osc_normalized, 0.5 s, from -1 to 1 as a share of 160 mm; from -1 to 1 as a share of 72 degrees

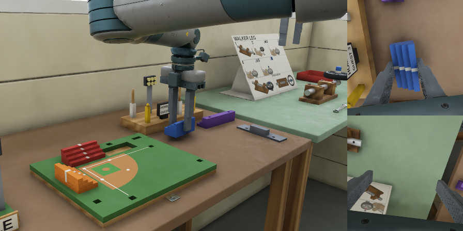R 472 -501 266, 0 0 -100, 0 100 0, 128. L 569 26 40, 0 0 -100, -100 1 -1, 43. Base. Camera -19 803 367, 59 -75 -29, -78 -63 4

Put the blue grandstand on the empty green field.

[0.000, 0.002, 0.001, 0.000, 0.000, 0.000, -1.00, 0.027, 0.269, 0.256, -0.002, 0.002, 0.474, 0.48, 0.000, 0.000, 0.000]
